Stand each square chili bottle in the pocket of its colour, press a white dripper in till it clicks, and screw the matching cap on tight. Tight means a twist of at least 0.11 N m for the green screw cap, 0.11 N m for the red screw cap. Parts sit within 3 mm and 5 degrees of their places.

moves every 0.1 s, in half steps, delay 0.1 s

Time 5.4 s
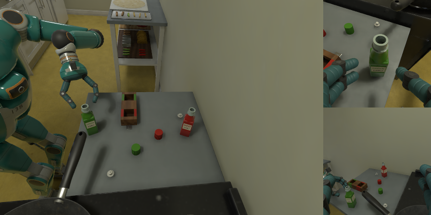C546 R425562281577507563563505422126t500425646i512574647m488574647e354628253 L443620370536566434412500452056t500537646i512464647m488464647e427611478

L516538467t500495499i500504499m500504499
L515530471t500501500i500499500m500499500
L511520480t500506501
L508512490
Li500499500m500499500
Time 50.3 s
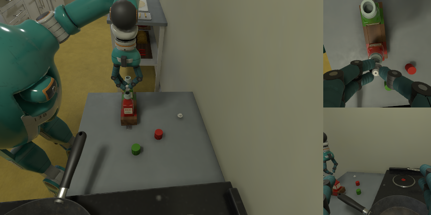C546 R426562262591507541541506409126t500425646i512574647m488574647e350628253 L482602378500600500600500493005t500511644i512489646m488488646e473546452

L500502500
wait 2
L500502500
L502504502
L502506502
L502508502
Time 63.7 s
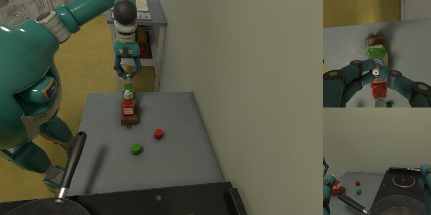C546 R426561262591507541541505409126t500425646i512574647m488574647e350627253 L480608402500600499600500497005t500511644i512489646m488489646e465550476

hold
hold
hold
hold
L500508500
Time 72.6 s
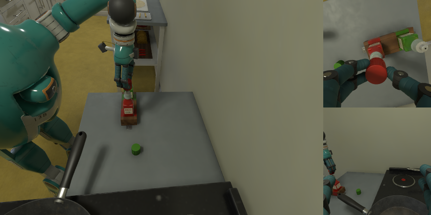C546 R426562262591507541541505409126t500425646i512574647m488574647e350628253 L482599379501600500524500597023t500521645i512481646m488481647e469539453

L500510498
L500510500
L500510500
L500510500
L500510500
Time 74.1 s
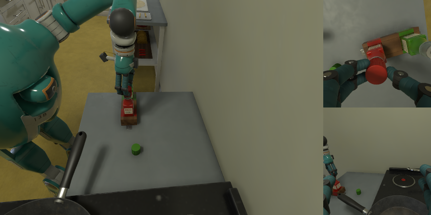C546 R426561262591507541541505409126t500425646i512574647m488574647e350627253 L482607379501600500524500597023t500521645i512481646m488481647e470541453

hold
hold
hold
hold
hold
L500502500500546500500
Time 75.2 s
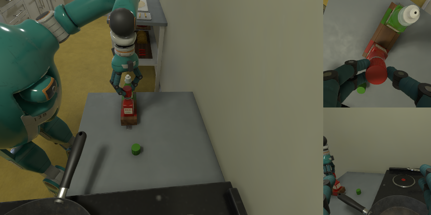C546 R426562262591507541541505409126t500425646i512574647m488574647e350627253 L482607379501600499588500547023t500521645i512481646m488481646e472546453

L500504498502610500500
L500504498500610502500
L500504498500610502500e508518502
L500504500500610500500
L498504498500610500500
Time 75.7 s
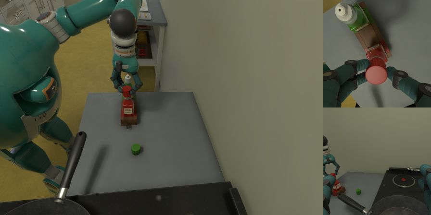C546 R426561262591507541541505409126t500425646i512574647m488574647e350627253 L482607378500600500586499448023t500521645i512481646m488481646e475551453

L498504498500610500500
L500504500500610500500e506514496
L500504500500610500500
L498504500500610500500i500510497m500511496
L498504500500610500500
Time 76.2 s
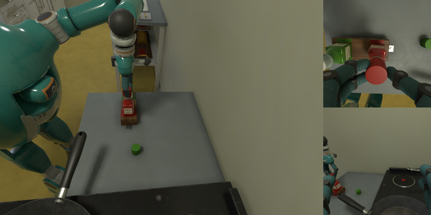C546 R426562262591507541541505409126t500425646i512574647m488574647e350627254 L482607378501600499500499400023t500521645i512481646m488481646e477555453

L498504500500610500500e506518498
L498504500500610500500
L498504500502608500500
L500504502502610500500e504512498
L500504502500610502500
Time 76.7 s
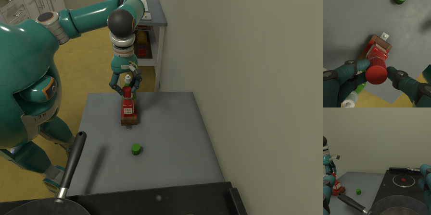C546 R426562262591507541541505409126t500425646i512574647m488574647e350627254 L481607378501600500415501448023t500521645i512481646m488481646e478560452

L500504502500610502500
L500504502500610500500
L500504502500610500500
L500504502502610500500e504514496
L500504502502610500500
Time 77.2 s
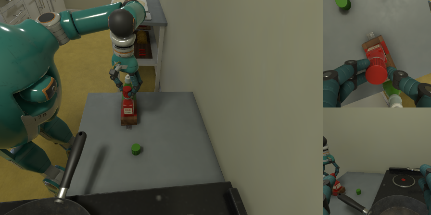C546 R426562262591507541541505409126t500425646i512574647m488574647e350627254 L481607378501600499411501546023t500521645i512481646m488481646e480565452

L500504502502610502500
L500504502500602502500t500489496i500508497m500509497e502510500
L500502502500566500500t500496499i500503499m500503499
L500500500500522500500t500501500i500499500m500499500
L500500500500482500500t500502500i500498500m500498500
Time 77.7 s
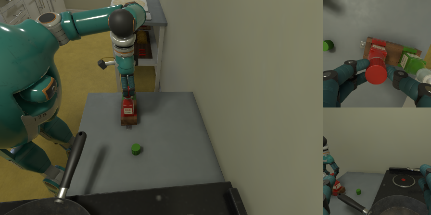C546 R426562262591507541541505409126t500425646i512574647m488574647e350627254 L481607379501600499472501596024t500521645i512480646m488480646e480567452

L500500500500452500500t500503500i500497500m500497500
L500500500500424500500t500504500i500496500m500496500
L498500500500402500500
L498500500500392500500t500501500i500497500
L500500500500390500500t500501500i500498500m500498500e496484500
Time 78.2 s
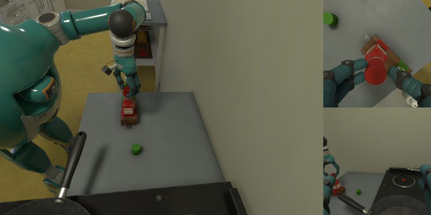C546 R426561262591507541541505409126t500425646i512574647m488574647e350627253 L481607379501600500420501560033t500526645i512476646m488476646e480566452

R500500500 L500500498500390500500
L500498498500390500500i500499500
L500500498500390500500e494478500
L500500500500390500500
L500500500500390500500
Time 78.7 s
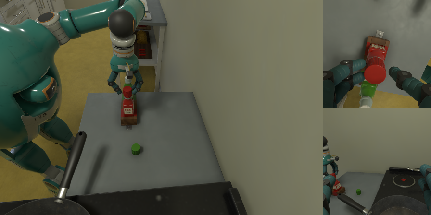C546 R426561262591507541541505409126t500425646i512574647m488574647e350627253 L481607378500600500408500462035t500527645i512474647m488474647e479561452

L502500500500390500500
L502500498500390498500
L502500498500390498500e494478502
L500500500500390500500
L500500500500388500500t500496500i500504500m500504500
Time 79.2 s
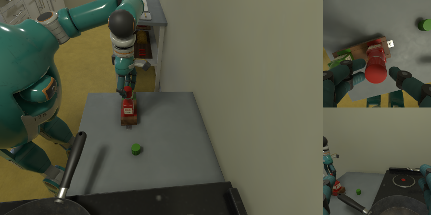C546 R426561262591507541541505409126t500425646i512574647m488574647e350627253 L482607378501600500486500401036t500527645i512474647m488474647e477557452

L502502500500390500500t500490500i500505500m500510500
L502500500500398500500t500495500m500505500e492480500
L500498500500436500500t500495500i500505500m500505500
Lt500497499i500502499m500502499
Lt500491497i500506498m500506498
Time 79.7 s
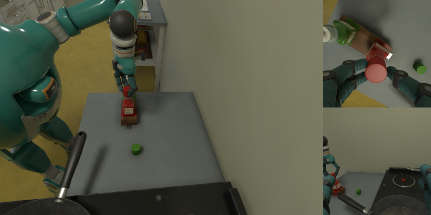C546 R426562262591507541541505409126t500425646i512574647m488574647e350628253 L482607378500600500562500421025t500522646i512478647m488480647e476553453

Lt500485494i500510496m500510496
L500500500500508500500t500484494i500512496m500510496
L500500500500544500500m500511496
L500500500500584500500i500512496m500510497
L498500500500602500500
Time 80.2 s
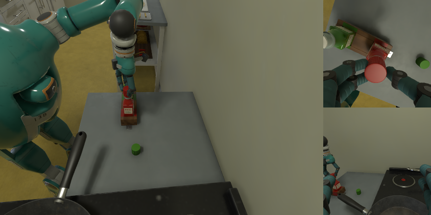C546 R426561262591507541541505409126t500425646i512574647m488574647e350627253 L482608378500600500542500409022t500520645i512479646m488481646e476553453

L498500500500604500500
L498500500500606500500e504512500
L498500500500606500500
L500500500500608500500
L500500500500606500500
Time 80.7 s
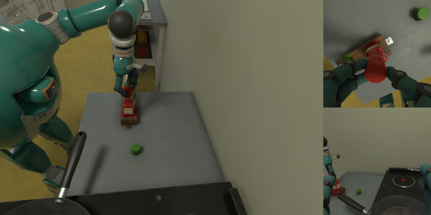C546 R426561262591507541541505409126t500425646i512574647m488574647e350627253 L481608378501600500447500415022t500520645i512479646m488481646e478558452

L500500502500606502500e504514500
L500500502500606502500
L500500500500606500500
L500500500500606500500e504514500
L500500502500606500500
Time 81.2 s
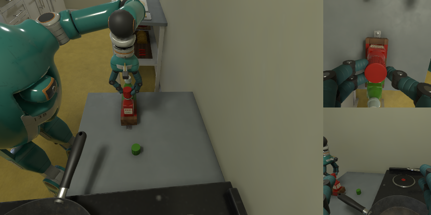C546 R426562262591507541541505409126t500425646i512574647m488574647e350627253 L481608378501600500400501499022t500520645i512479646m488481646e479563452

L500500502500606500500
L500500500500606500500e504514494
L500500500500606500500
L500500500500606502500
L500500500502600502500t500489496i500509497m500507498e502506496
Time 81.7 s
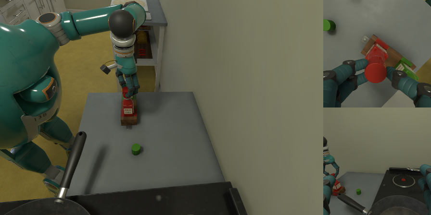C546 R426561262591507541541505409126t500425646i512574647m488574647e350627253 L481608379501600499445501583022t500520645i512479646m488481646e480567452

L500500500502564500500t500496499i500503499m500503499
L500500500500520500500t500501500i500499500m500499500
L500500500500480500500t500502500i500498500m500498500
L500500500500452500500t500503500i500497500m500497500
L498500500500424500500t500504500i500496500m500496500
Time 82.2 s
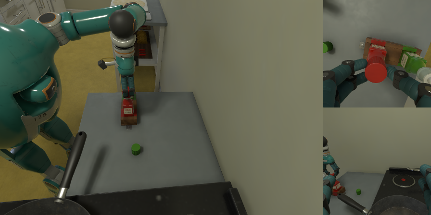C546 R426562262591507541541505409126t500425646i512574647m488574647e350627253 L481608379500600500468500595027t500522645i512477646m488480646e480568451

L498500500500404500500i500497500
L500500500500394498500i500499500
L500500498500392498500t500502500m500498500
L500500498500392500500e494478506
L500500498500392500500m500498500
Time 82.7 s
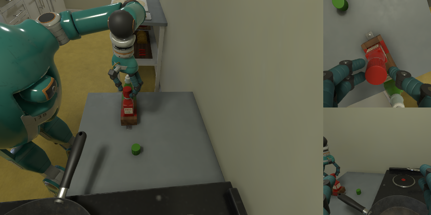C546 R426562262591507541541505409126t500425646i512574647m488574647e350627253 L481608378501600500405501532034t500526646i512474647m488476646e480565452

L500500498500392500500
L500500500500392500500
L500500500500392498500
L500500500500392498500
L500500500500392500500e494480500
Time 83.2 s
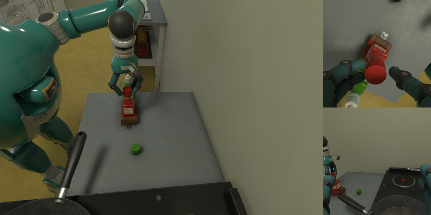C546 R426561262591507541541505409126t500425646i512574647m488574647e350627253 L481608378501600500423501436036t500527646i512474647m488474646e478561452

L500500500500392500500
L502498498500392498500
L502500498500392498500
L502500500500392500500e492480502
L500500502498392500500
